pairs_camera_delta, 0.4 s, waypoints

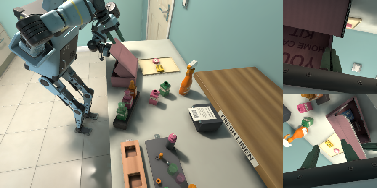R -136 -310 882, 43 64 64, -84 2 55, 56. L -153 -306 1133, 97 22 13, 7 -73 68, 3. Base. Camera 735, 4 -70 -72

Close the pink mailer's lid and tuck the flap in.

R: position x=-7 y=-40 z=+40 rotation rx=-7.8 ry=-13.8 rz=-8.8 grip=+11 | L: position x=+0 y=+0 z=+0 rotation rx=-0.1 ry=+0.2 rz=-0.1 grip=-2 | base forward=+0 left=+0 turn_left=+0.0
